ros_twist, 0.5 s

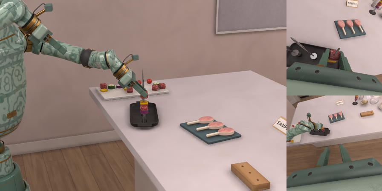R 525 -125 391, 48 52 -70, 74 -68 1, 34. L 677 240 139, 64 31 -71, 44 -90 0, 31. Base. Camera 1447 -1416 734, -40 86 -32, 91 42 -1

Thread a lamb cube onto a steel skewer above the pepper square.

right_twist: {linear: {x: 0.000, y: 0.000, z: 0.000}, angular: {x: 0.00, y: 0.00, z: 0.00}}
right_gripper: {position: 0.034}
left_twist: {linear: {x: 0.000, y: 0.000, z: -0.016}, angular: {x: 0.00, y: 0.00, z: 0.02}}
left_gripper: {position: 0.043}
cmd_vel: {linear: {x: 0.000, y: 0.000}, angular: {z: 0.000}}
